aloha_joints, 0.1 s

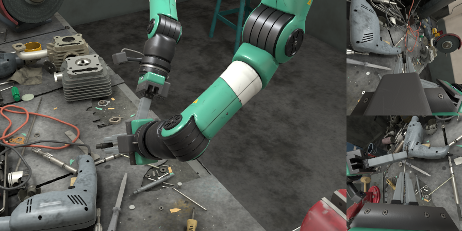R joints -48 -17 98 154 39 95, 273 0 143, 66 31 -69, -30 -73 -62, 2. L joints -2 16 53 -121 75 143, 329 -14 147, 2 -83 -56, -35 -53 77, 10. Torso joints 485. Base. Camera 714 539 721, -57 -56 -60, -70 71 1
[-0.040, 0.280, 0.926, -2.120, 1.314, 2.493, 0.12, -0.834, -0.302, 1.703, 2.681, 0.677, 1.660, 0.03, 0.485, 0.000, 0.000, 0.000]

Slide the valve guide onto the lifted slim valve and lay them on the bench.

[-0.012, 0.203, 1.031, -2.131, 1.353, 2.503, 0.00, -0.834, -0.302, 1.703, 2.680, 0.677, 1.661, 0.00, 0.485, 0.000, 0.000, 0.000]
